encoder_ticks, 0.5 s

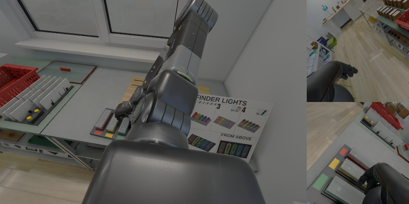R joints 31 117 -90 140 -17 -26 110, 202 -417 59, -1 2 -100, 100 -8 -1, 24, tips 15 19 124, 15 74 125, 6 43 71, -10 41 61, -21 39 56. L joints 113 24 -56 78 68 -112 45, 517 139 524, 0 0 -100, -100 0 0, 96, tips 15 12 123, 21 -106 124, 4 -106 125, -13 -107 122, -28 -104 102. Torso joints 291. Base. Head -81 47. Camera 23 -81 601, 7 -67 -74, -99 -15 4
2404,3380,1027,3638,1852,1756,3300,24,15,19,124,15,74,125,6,43,71,-10,41,61,-21,39,56,3330,2325,1407,2936,2824,778,2558,96,15,12,123,21,-106,124,4,-106,125,-13,-107,122,-28,-104,102,291,0,0,2048,1123,2582

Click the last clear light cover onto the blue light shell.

2382,3466,1094,3677,1911,1806,3288,24,15,19,124,15,73,125,6,43,73,-10,41,65,-21,39,60,3330,2324,1407,2936,2824,778,2559,96,15,12,123,21,-106,124,4,-106,125,-13,-107,122,-28,-104,102,291,0,0,2048,1123,2582
